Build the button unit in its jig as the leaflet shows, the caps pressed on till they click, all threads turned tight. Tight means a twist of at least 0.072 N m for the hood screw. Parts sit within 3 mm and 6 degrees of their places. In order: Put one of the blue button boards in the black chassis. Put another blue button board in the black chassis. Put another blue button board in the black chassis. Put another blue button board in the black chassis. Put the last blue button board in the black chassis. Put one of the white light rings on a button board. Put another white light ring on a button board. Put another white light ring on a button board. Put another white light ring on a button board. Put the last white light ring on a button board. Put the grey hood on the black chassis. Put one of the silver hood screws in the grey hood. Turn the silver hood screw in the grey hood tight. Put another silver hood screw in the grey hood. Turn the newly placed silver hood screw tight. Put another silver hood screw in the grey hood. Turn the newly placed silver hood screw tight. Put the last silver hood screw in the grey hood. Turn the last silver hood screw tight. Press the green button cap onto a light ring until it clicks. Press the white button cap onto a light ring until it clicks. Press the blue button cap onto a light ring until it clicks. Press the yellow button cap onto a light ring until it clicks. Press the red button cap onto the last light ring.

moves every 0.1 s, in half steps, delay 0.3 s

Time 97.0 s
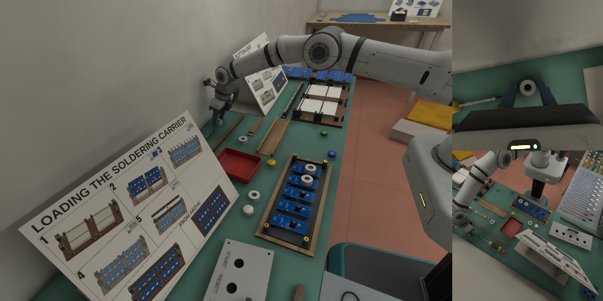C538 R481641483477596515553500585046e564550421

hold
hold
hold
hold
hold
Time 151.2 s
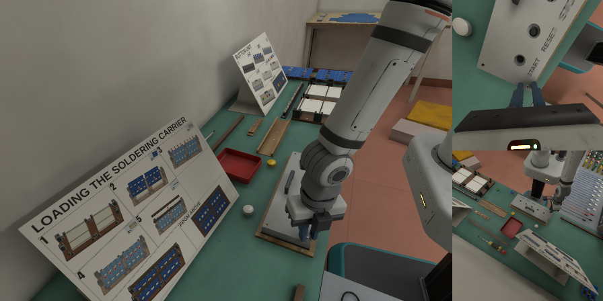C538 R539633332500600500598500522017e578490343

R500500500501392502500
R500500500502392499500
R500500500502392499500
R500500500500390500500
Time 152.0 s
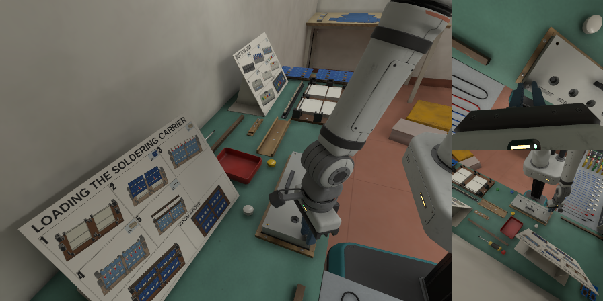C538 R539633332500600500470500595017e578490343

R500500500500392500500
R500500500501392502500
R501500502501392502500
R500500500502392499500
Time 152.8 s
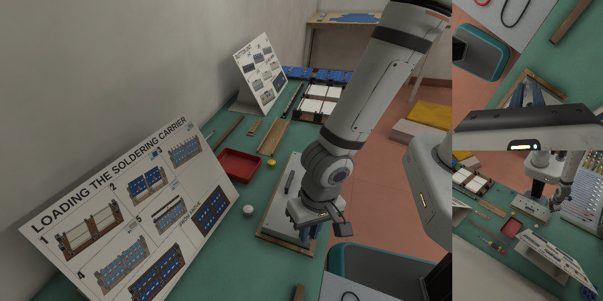C538 R539633332500600500407500463017e578490343

R500500500500392500500
R500500500500398500483
R500500500500432500500
R500500500500468500500
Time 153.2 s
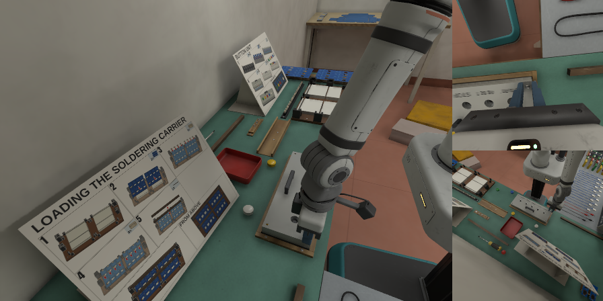C538 R539633332500600500464500407017e578490343

hold
hold
hold
hold
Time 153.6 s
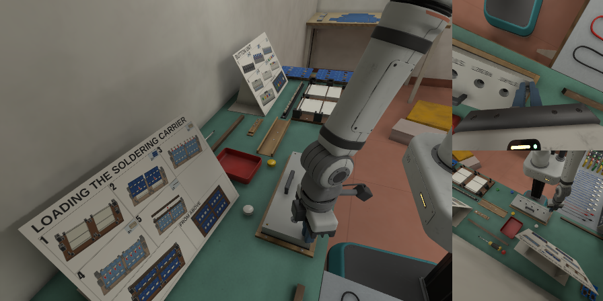C538 R539633332500600500507500400008e578490343

hold
R500500500500546500500
R500500500498592501500
R500500500498608501500
R500500500500608500500
R500500500500608500500
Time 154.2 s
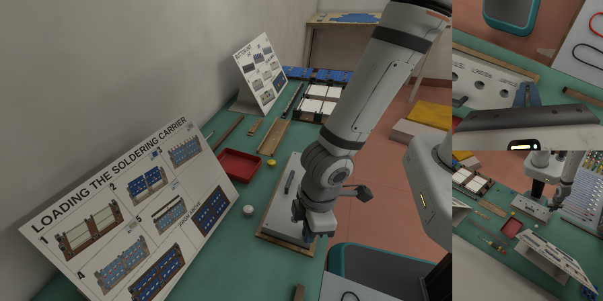C538 R539633332500600500493500400008e578490343

R501500502500608500500
R501500502500610500500
R501500502500610500500
R501500502500608500500
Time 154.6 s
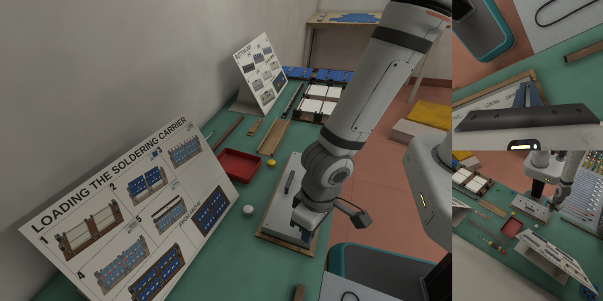C538 R539633332500600500422500437008e578490343

R503500500500608500500
R503500500500610500500
R503500500499610498500
R503500500499610498500
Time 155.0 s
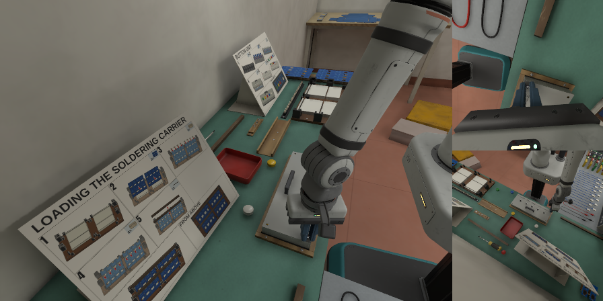C538 R539633332500600500401500515008e578490343

R503500500500608500500
R503500500500608500500
R503500500500610500500
R503500500500610500500
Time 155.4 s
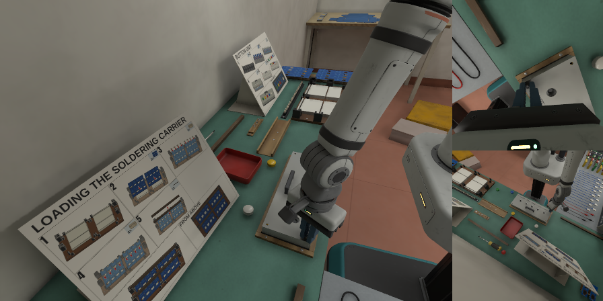C538 R539633332500600500445500583008e578490343

R503500500498608501500
R503500500497608500500
R503500500499610498500
R502500499500610500500
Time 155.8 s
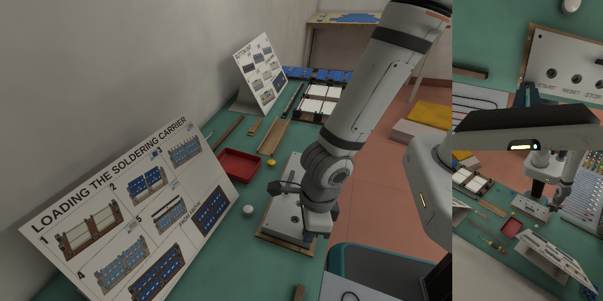C538 R539633332500600501524499597008e578490342

R502500499500610500500
R502500499500608500500
R502500499500608500500
R502500499498610501500
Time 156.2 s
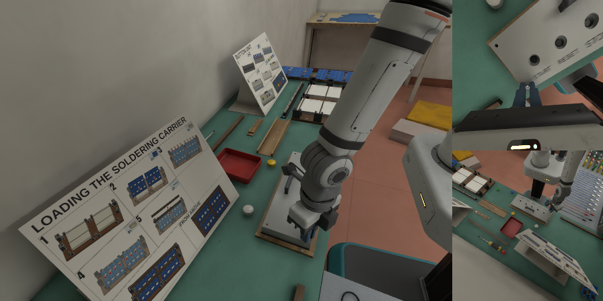C538 R539634332500600500588500548008e578490343

R502500499498610501500
R502500499500608500500
R502500499500602500510
R502500499498570501500
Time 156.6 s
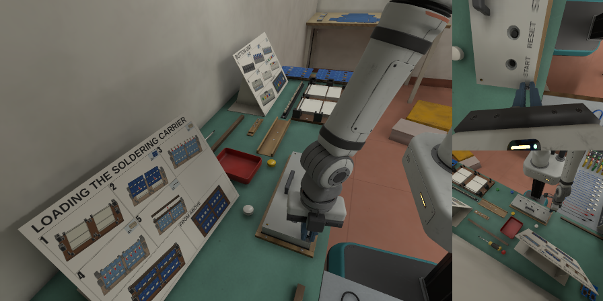C538 R539634332500600500595500468008e578490343

R502500499500532500500
R500498500500510500500
hold
hold
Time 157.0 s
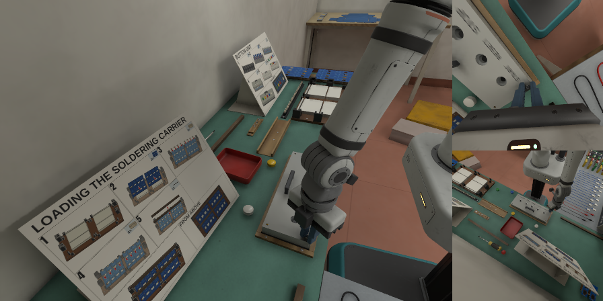C538 R540634332500600500552500414016e578490343

R500500500
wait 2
R500500500500454500500
R500500500500408500500
R500500500500392500500
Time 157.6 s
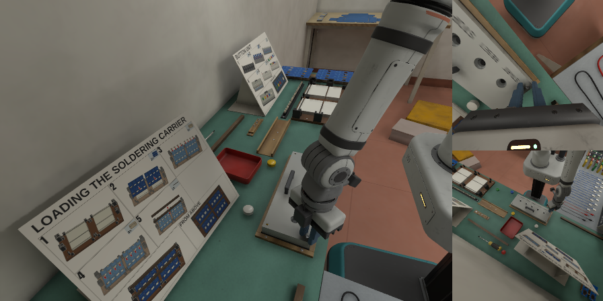C538 R539634332500600500548500412018e578490343

R500500500500392500500
R500500500502390499500
R500500500502390499500
R502498499500390500500
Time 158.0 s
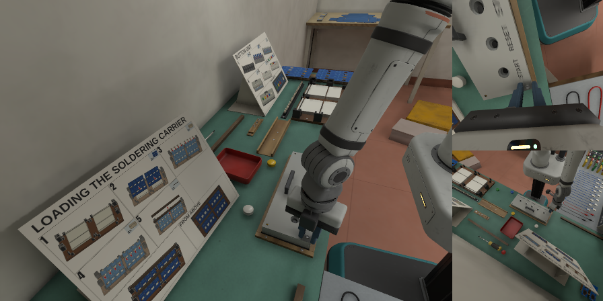C538 R539634332500600500586500450018e578490343

R503498500500392500500
R501500502500392500500
R500500500500390500500
R500500500500390500500
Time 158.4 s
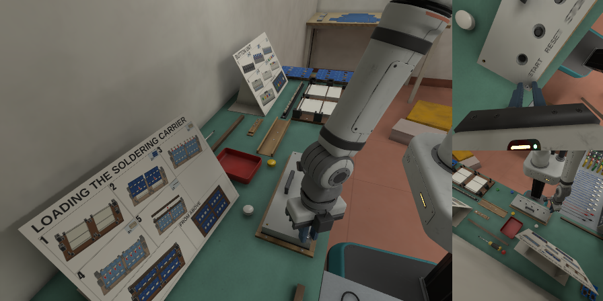C538 R539634332500600500595500530018e578490342

R500500500500390500500
R500500500502392499500
R500500500502392499500
R500500500500390500500
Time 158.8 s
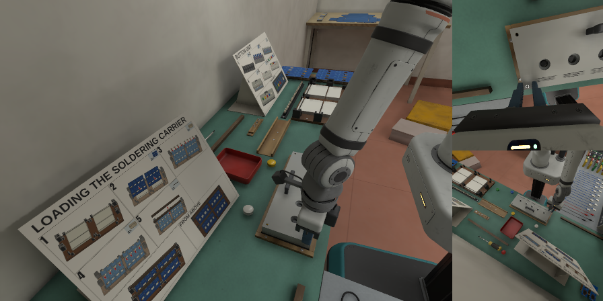C538 R540634332500600500542500591018e578490343

R500498500500390500500
R500498500500392500500
R500500500500392500500
R500500500500390500500
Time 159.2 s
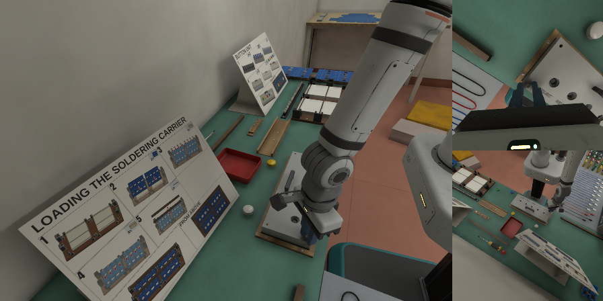C538 R540634332500600500462500592018e578491343

R500500500500390500500
R500500500501390502500
R500500500501390502500
R500498500500392500500
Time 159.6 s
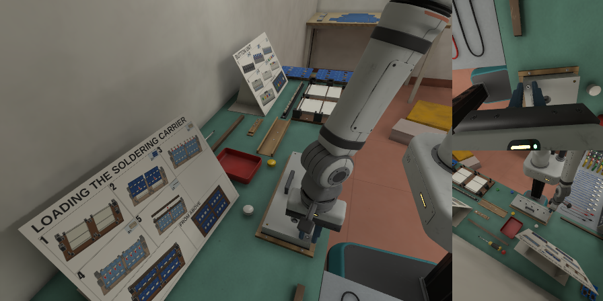C538 R540634332500600500406500535018e578490343

R500498500500392500500
R500500500500390500500
R500500500500390500500
R500500500500392500500
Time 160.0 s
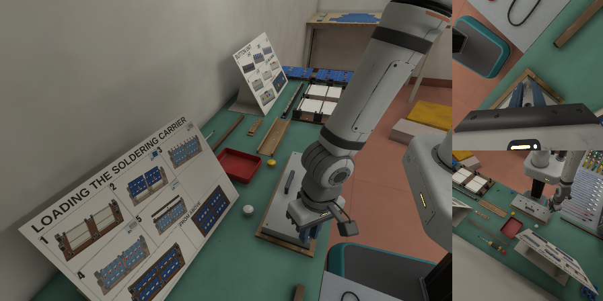C538 R540633332500600500411500454018e578490343

R501500502500398500482
R500500500501430502500
R500500500501468502500
R502500499500490500500
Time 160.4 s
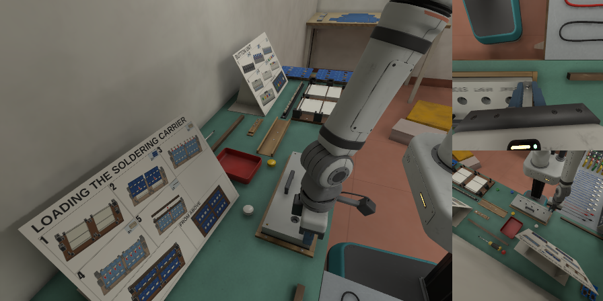C538 R539634332500600500474500404018e578490343

hold
hold
hold
hold
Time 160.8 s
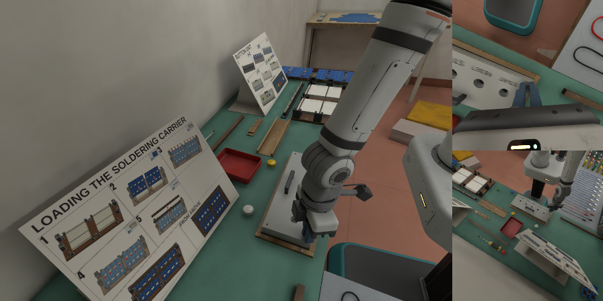C538 R539634332500600500507500400008e578490343

R502500499500546500500
R502500499500592500500
R500500500499608498500
R500500500499610498500
R501500502500610500500
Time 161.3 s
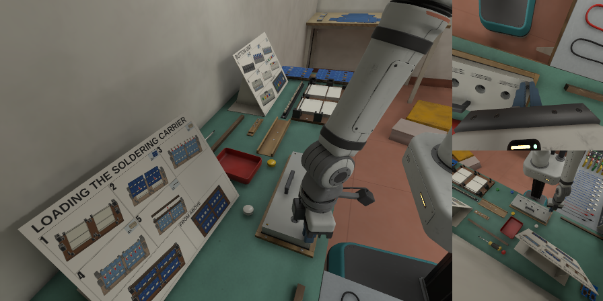C538 R539634332500600500484500401008e578490342

R501500502500610500500
R501500502500610500500
R501500502500610500500
R503500500500610500500
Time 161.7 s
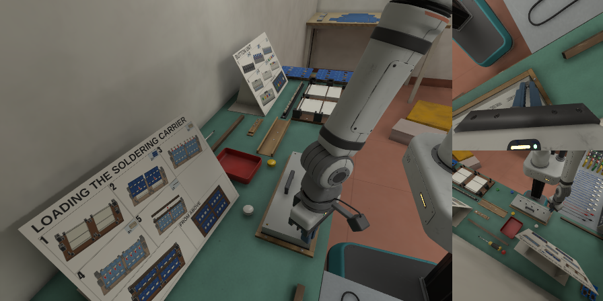C538 R539634332500600500416500446008e578491343

R503500500500608500500
R503500500500608500500
R503500500500604500500
R503500500499580498500
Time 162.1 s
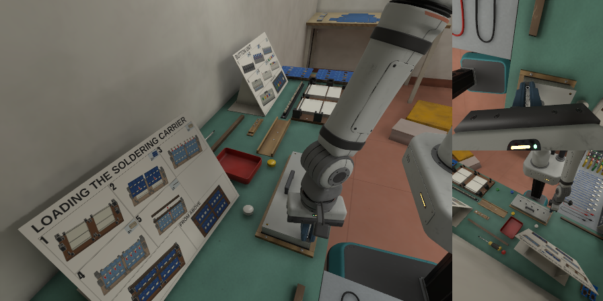C538 R539634332500600500403500525008e578491343

R503500500499552498500
R503500500500538500500
R503500500500536500500
R504500499499536498500
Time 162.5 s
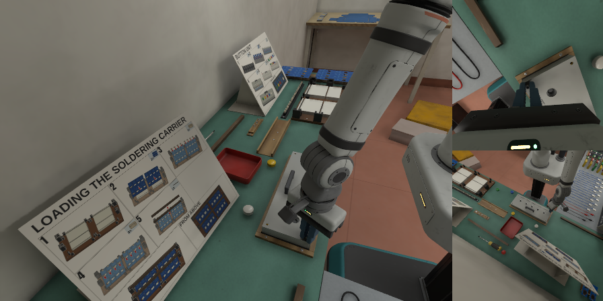C538 R539634332500600500440500580008e578491343

R504500499499540498500
R504500499500566500500
R504500499500594500500
R504500499499606498500
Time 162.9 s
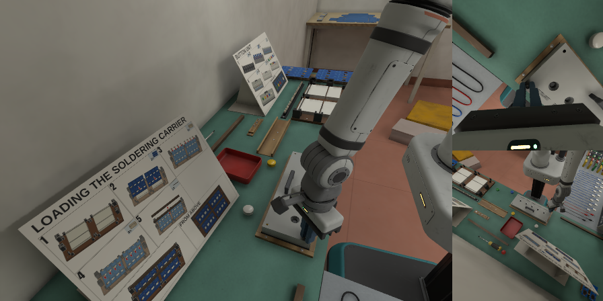C538 R539634332500600500465500594008e578491343

R504500499499608498500
R504500499499610498500
R504500499499610498500
R504500499497608500500
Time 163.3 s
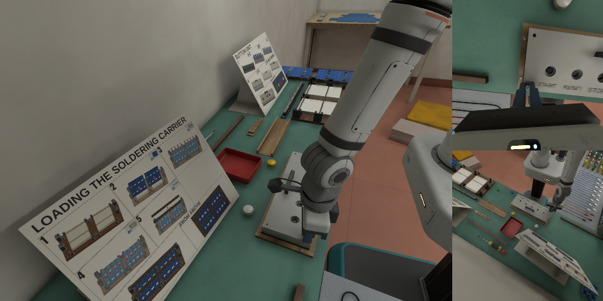C538 R539634332499600501534500594008e578491342

R503500498498604501500
R503500498500578500500
R503500498499550498500
R503500498499538498500
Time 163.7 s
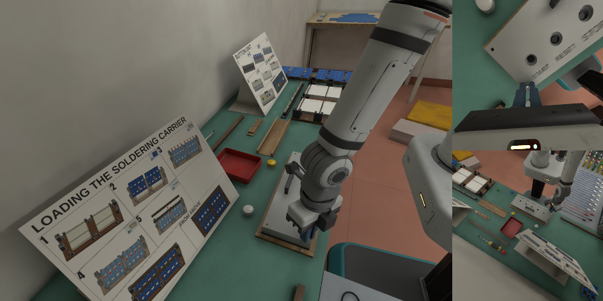C538 R539634332500600500592500539008e578491343

R503500498500536500500
R503500498500536500500
R503500498500542500500
R503500498499566498500
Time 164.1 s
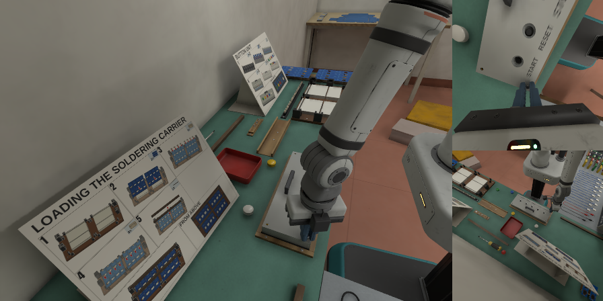C538 R539634332500600500600500500008e578491343

R503500498497592500500
R502500499498606501500
R502500499500602500510
R502500499500566500500
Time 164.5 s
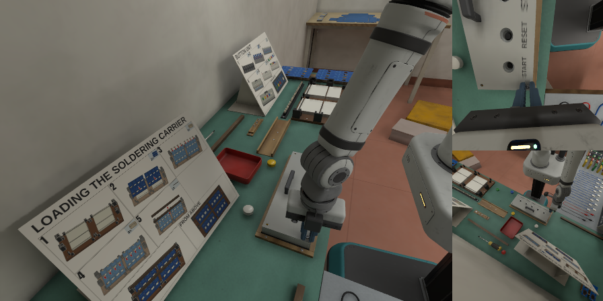C538 R539634332500600500591500458008e578491343

R502498499500526500500
R500498500500508500500
hold
R500500500500504500500
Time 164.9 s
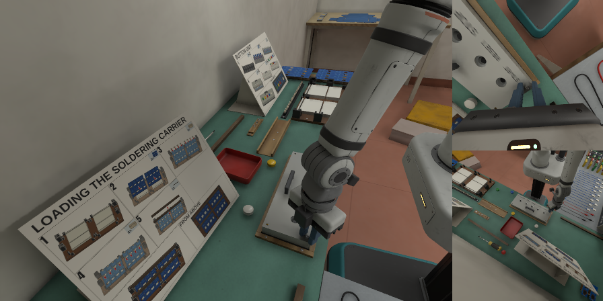C538 R540634332500600500551500414018e578491343

hold
R500500500500502500500
hold
hold
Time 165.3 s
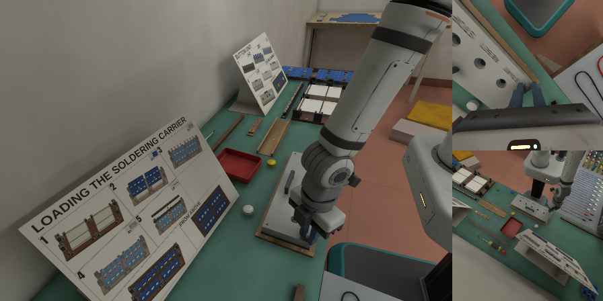C538 R540634332500600500548500412018e578490343

R500500500500454500500
R500500500500408500500
R500500500500392500500
R502500499500390500500
R502498499500390500500
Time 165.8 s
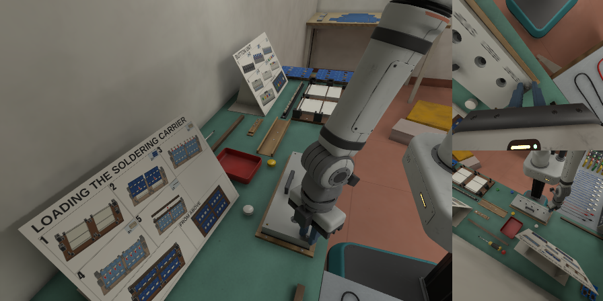C538 R540634332500600500559500419018e578491343

R500498500500390500500
R500500500500390500500
R500500500502392499500
R500500500502392499500
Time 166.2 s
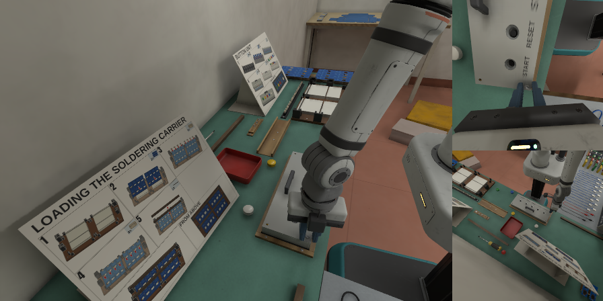C538 R540634332500600500599500489018e578490343

R500500500500390500500
R500500500500390500500
R501498502500390500500
R500498500500390500500
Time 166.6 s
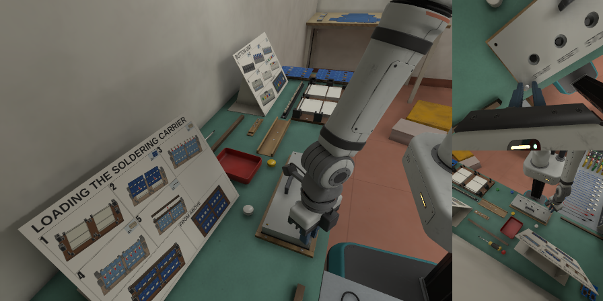C538 R540634332500600500576500565018e578491342

R500500500500392500500
R500500500500392500500
R500500500500390500500
R500500500500390500500
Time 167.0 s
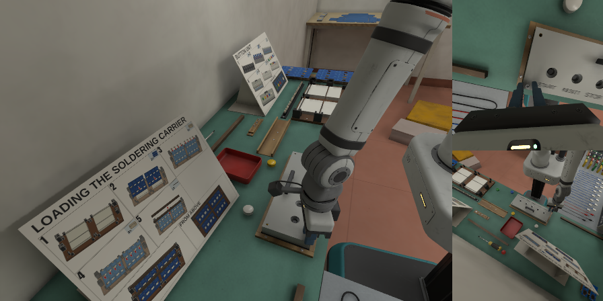C538 R540634332500600500502500600018e578490343

R500500500501390502500
R500500500501390502500
R500498500502390499500
R500498500502392499500
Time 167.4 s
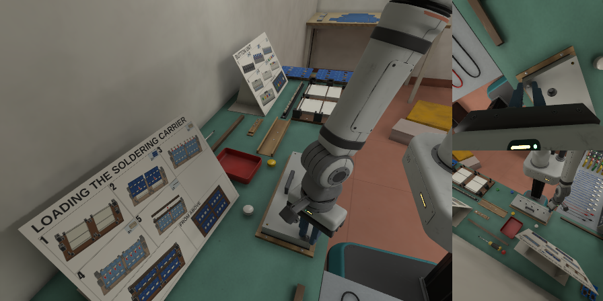C538 R540634332500600500428500569018e578491343

R500500500500392500500
R500500500500390500500
R501500502500390500500
R500500500500390500500
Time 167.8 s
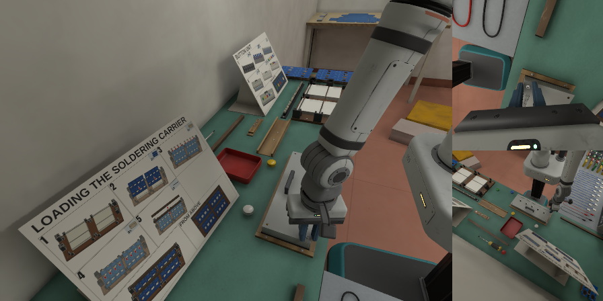C538 R540634332500600500400500494018e578491343

R500498500500392500500
R502498499500392500500
R500500500500398500482
R500500500500430500500
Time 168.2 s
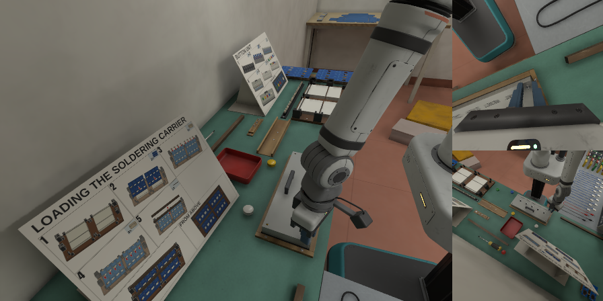C538 R540634332500600500438500422018e578491343

R500500500500468500500
R500500500500490500500
hold
hold
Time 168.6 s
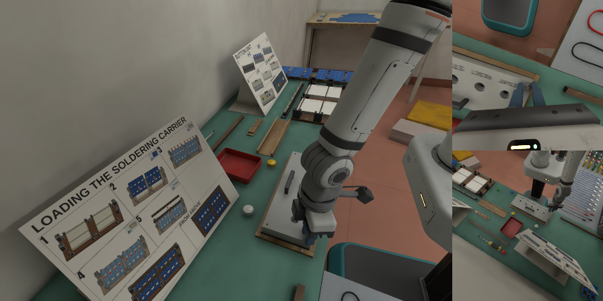C538 R540634332500600500503500400013e578491343

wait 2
R500500500498546501500
R500500500498592501500
R500500500500608500500
R500500500500608500500
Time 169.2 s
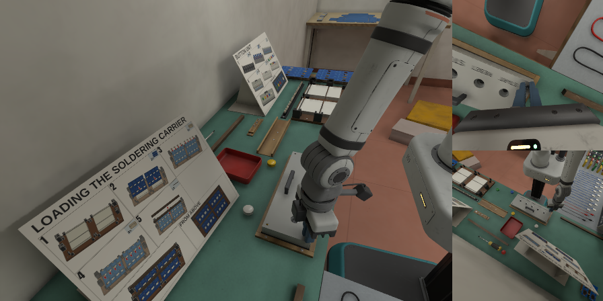C538 R540634332500600500507500400008e578491343

R501500502500610500500
R501500502500610500500
R501500502500608500500
R501500502500608500500
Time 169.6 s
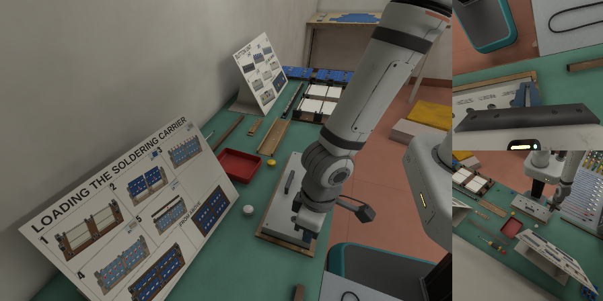C538 R539634332500600500437500422008e578490343

R501500502500610500500
R504500502499610498500
R504500502499610498500
R504500502499610498500
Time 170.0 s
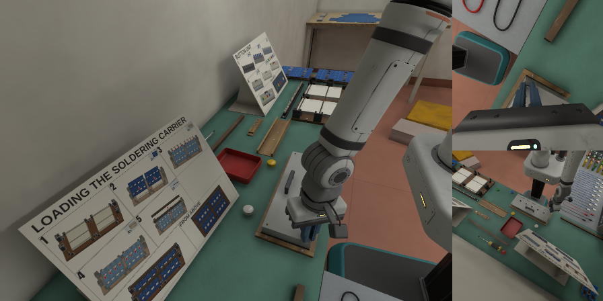C538 R539634332499600500400499494008e578490343

R504500502500608497500
R506500501500610497500
R506500501500610500500
R506500501500608500500
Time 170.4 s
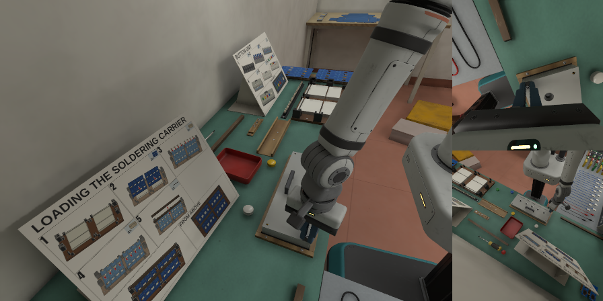C538 R539634332499600500428500570008e578490343

R506500501499608498500
R506500498499610498500
R506500498499610498500
R506500498499610498500
